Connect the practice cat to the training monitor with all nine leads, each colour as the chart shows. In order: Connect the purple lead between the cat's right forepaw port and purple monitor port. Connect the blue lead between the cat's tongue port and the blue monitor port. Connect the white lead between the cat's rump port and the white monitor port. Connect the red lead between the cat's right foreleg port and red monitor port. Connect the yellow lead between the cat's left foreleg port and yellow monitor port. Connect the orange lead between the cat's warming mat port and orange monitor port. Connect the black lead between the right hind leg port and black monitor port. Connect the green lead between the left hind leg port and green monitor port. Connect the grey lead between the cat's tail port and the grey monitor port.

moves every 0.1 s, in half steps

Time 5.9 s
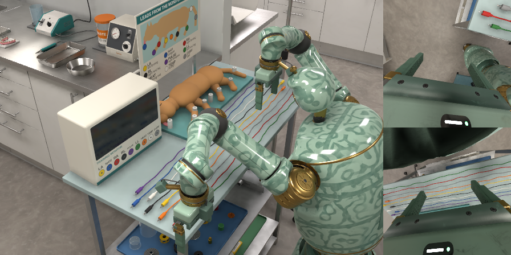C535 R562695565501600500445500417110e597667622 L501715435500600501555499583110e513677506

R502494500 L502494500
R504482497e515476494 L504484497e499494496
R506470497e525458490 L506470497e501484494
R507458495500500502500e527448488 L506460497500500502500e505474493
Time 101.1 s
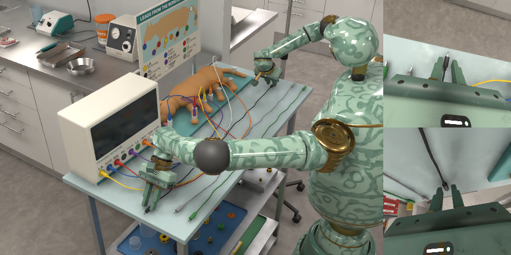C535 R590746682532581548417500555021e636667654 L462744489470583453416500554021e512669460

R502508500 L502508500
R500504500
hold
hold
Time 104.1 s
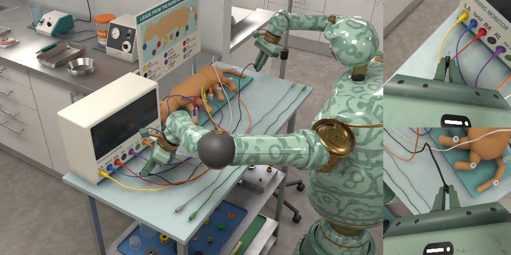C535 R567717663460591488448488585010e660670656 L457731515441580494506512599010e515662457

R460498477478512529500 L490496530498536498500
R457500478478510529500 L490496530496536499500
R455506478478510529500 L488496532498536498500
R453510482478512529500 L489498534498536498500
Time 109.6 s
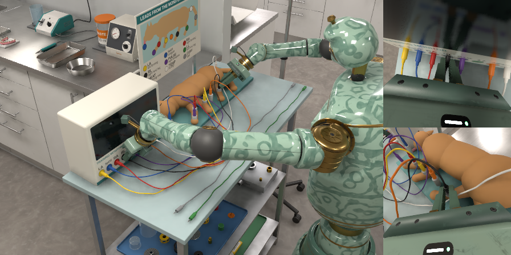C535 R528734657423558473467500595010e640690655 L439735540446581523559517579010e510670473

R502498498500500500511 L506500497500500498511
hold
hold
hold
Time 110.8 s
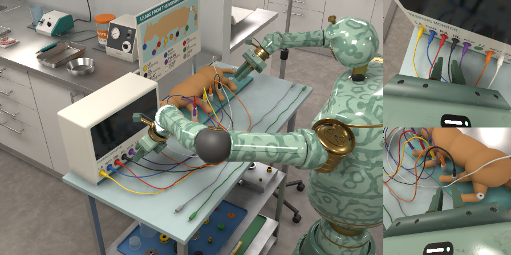C535 R548724656431568476462495592021e655682657 L452727531443581514543514589021e513663463

R593474499522486469500 L548492451504460497500
R585478504524486468500 L544494453502458498500
R580482507522486469500 L540496456502460498500
R578486509522488469500 L538498456504460497500
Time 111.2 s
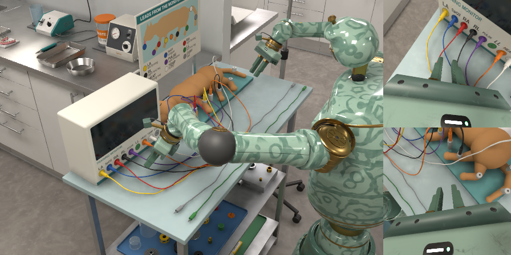C535 R565720657449584482452489587021e664675656 L461727521443582501516510598021e515660457

R576488512524488468500 L538498456504458497500
R574488512524486468500 L538498456504458497500
R573490514522486469500 L537500459504460497500
R573494516522486469500 L537502459504460497500
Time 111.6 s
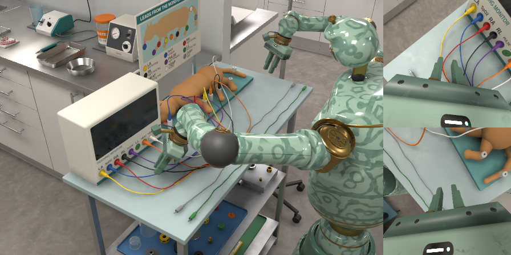C535 R580718659469595493442487580021e669671655 L469727513446583488487506599021e516658454

R571496518524486468500 L537502459504458497500
R572496520524488468500 L537502459504458497500
R572498520524488468500e513484494 L537502459504460497500
R574504522524488468500e515486494 L539504458504460497500
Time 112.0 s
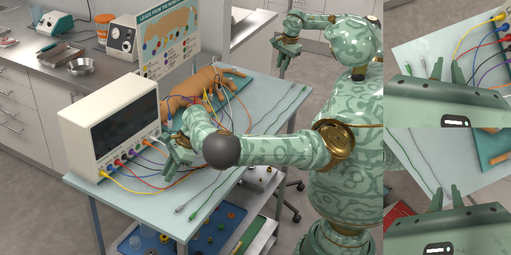C535 R595717664490599508431488572021e672668654 L476727504453585476459503591021e517658452

R574506522524488468500 L538504456504460497500
R574512524522488469500 L538506454504460497500
R575518528522486469500 L538506454504460497500
R579528529524486468500 L542510452504460497500
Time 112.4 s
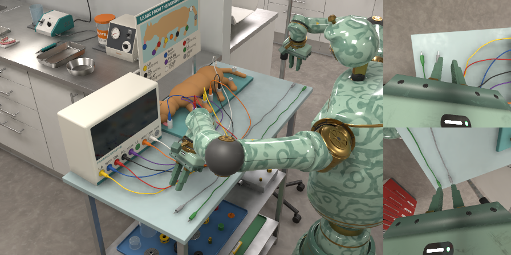C535 R611721669510597524423492563021e677669653 L485729495463587467434500575021e519659447

R577540530524488468500 L546512451504460497500
R568556527520490471500 L547516449504462497500
R551568521517490477500 L545520449502466498500e515528460
R534564513512494484500 L536524457502476498500e513532466
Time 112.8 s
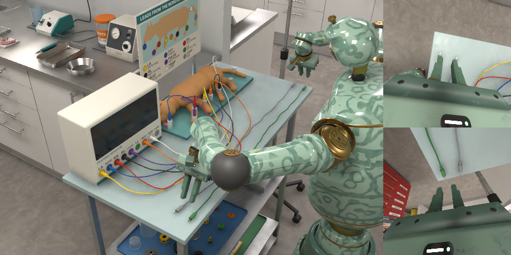C535 R624733674524589538417499556021e682673652 L494733484473588461417499556021e522663439

R515548506 L524524470e511526474
R505528503 L512518484
L505508495
hold
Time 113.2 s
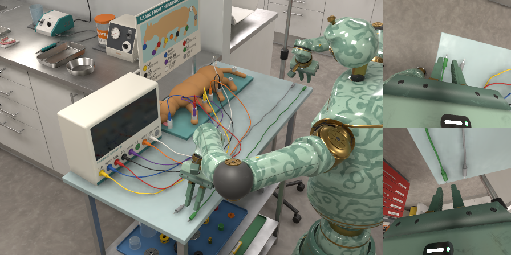C535 R625738674526588539417500556021e682675652 L496736482475589461416500554021e523667436

hold
hold
R499516496500498500500 L502518502
R499534492 L505534505498502500500
R499540494 L505540505
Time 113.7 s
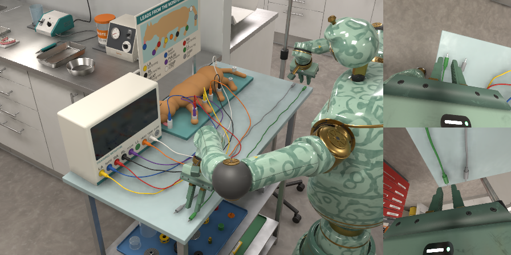C535 R625742674526588539417500555021e681675652 L497740482474588461416500554021e522668437

R500534498 L503534504
R500526498500500500500 L502526500
R500516498 L502516500
R500508500 L502508500
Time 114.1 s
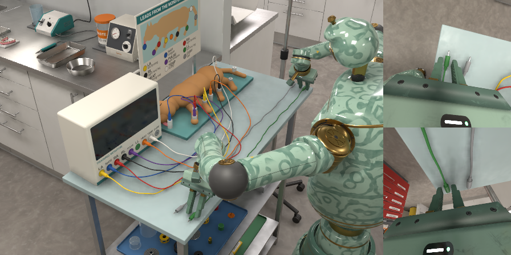C535 R625747673526588539417500555021e679676653 L497746483474588460416500555021e520670439

hold
hold
R502500498500500500478 L500500500500500500479
hold
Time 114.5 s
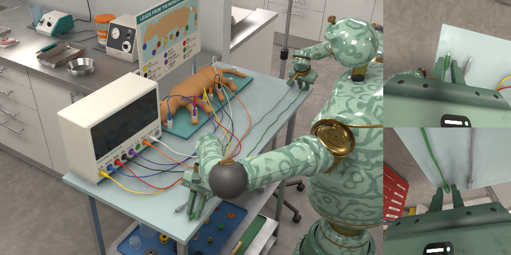C535 R625748673526588539417500555021e679676653 L497746483474588460416500555020e520670439

hold
R500500500
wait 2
R500484500 L500486500
R498466498 L498472502500504500500
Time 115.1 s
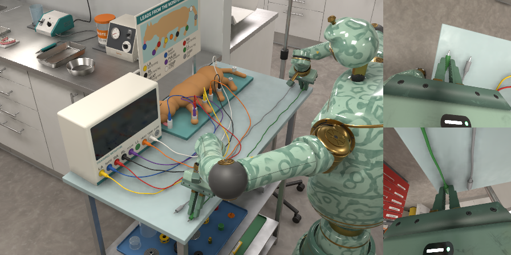C535 R625747673526588539417500555010e679676653 L497745483474588460416500555010e521670439

R493448493495502507500 L496462517500512500500
R486438490490506514500 L490462532498522498500
R478436489483510521500 L484468545498530498500
R470440490479512525500 L477476552498534498500
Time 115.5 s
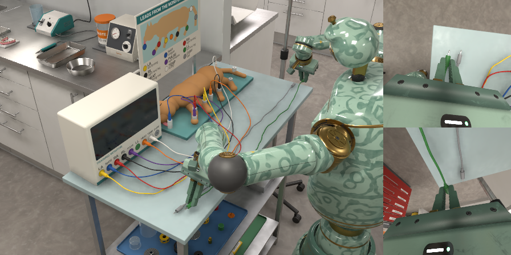C535 R621735672519593532419496558010e683675652 L495738489469588463425501566010e520666442

R462448491478512529500 L475482552498534500500
R459454494478512529500 L474486548498536500500
R459462496478512529500 L476488546498536500500
R457468496478512529500 L476490544500536498500
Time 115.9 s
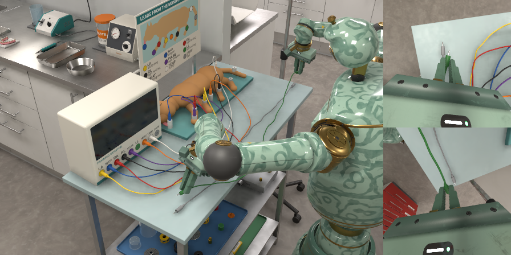C535 R613725670501599516426490567010e684674651 L490735499461587470445503583010e517662449

R455472498478512529500 L476492544500536498500
R453476498480510529500 L478492542498536500500
R453480498478512531500 L478494542498536500500
R454482500478512531500 L478494542498536498500
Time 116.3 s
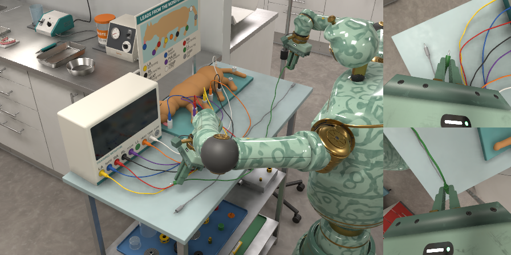C535 R603720670480598501435486575010e684674651 L484733508455587480468506595010e516661453

R452484501478512529500 L477494540500536498500
R450488501478512529500 L477494540500536500500
R450492503478512529500 L477496540498536500500
R452494505480512531500 L478496542498536500500
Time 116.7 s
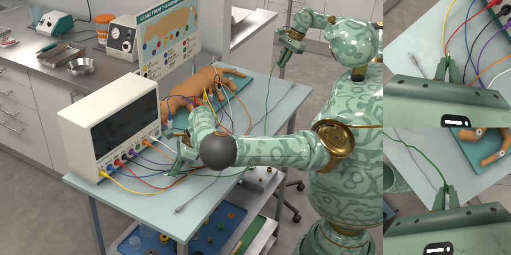C535 R592718670460591488445487583010e682674652 L479732517451587490494508600010e515661455

R450496505478512531500 L476496542500536498500
R448498505478512531500 L476496542500536498500
R446500506478512529500 L474498542498536500500
R444504506478512529500 L474498544498536500500
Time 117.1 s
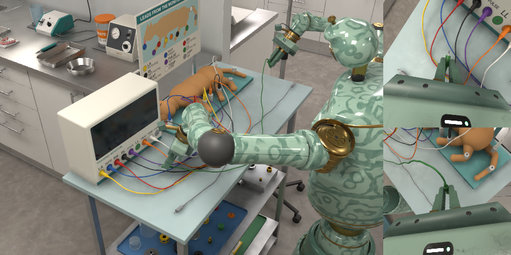C535 R581717672440577479456489589010e680675653 L474731526451587501521510597010e514661459

R443508508478512531500 L472496546500536500500
R441512510478512531500e477506507 L470498547500536500500
R437516513478512529500 L466500549500536498500
R434522517480512527500 L463500554498536498500
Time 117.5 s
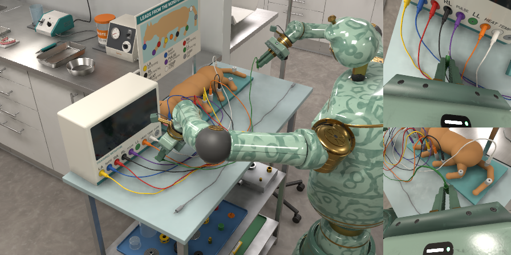C535 R568719674423559474465496594010e674677655 L467731536453588513545511588010e513662464

R432534522485510522500 L461502556498530500500
R437538523490508516500 L459502554500522502500
R452534519 L465502541
R469526512 L476502528502504500500
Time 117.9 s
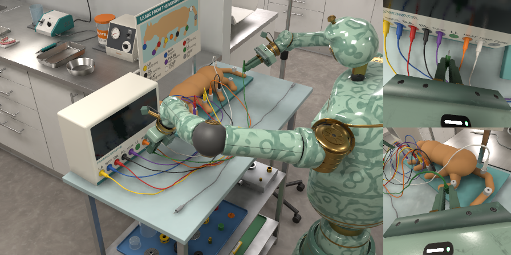C535 R556726679416547474471500596010e662682657 L459732547456588519559513580010e511665473

R486516504 L490500514
L498500502
hold
hold
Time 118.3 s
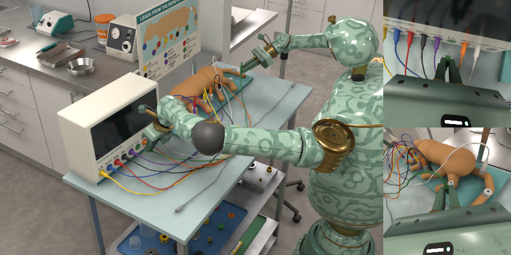C535 R554728680416548475471500596010e660683657 L457732548456588520560512579010e511666475

hold
R502498500
R502498500
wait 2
R479502497498500502500 L495504505
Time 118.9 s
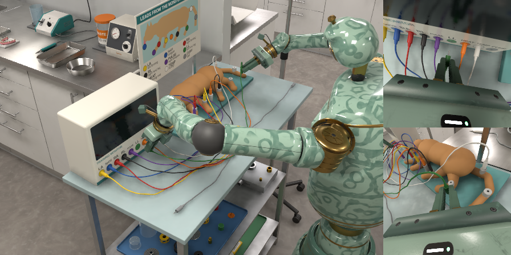C535 R554728680416547474471500596010e660683657 L457732548456588520560512579010e511666475

R459504496 L489510508
R447504495 L485516510
R451502495500502500500 L485514510
R467502495 L489508510
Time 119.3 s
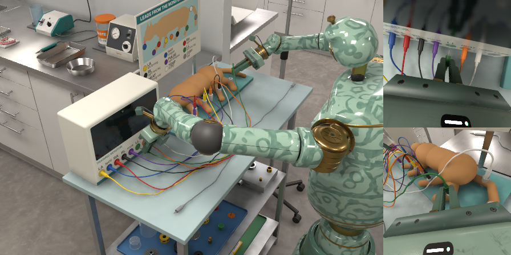C535 R544729679415547474471500596010e651685657 L454735550457588519560512579010e510668478

R484502498 L491502509500500502500
R494506499 L491500509
R498510498 L489500510
R502512500 L489500508
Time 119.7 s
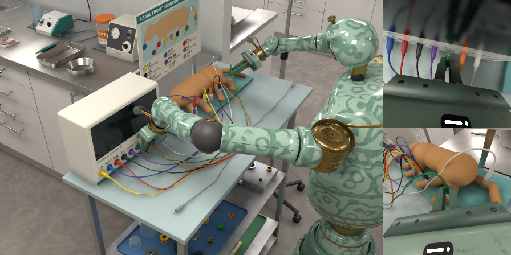C535 R542731679415547475471500596010e648686657 L452735552456588519559513579010e510669481

R502512500 L489498508
R502512500 L491498505
hold
hold
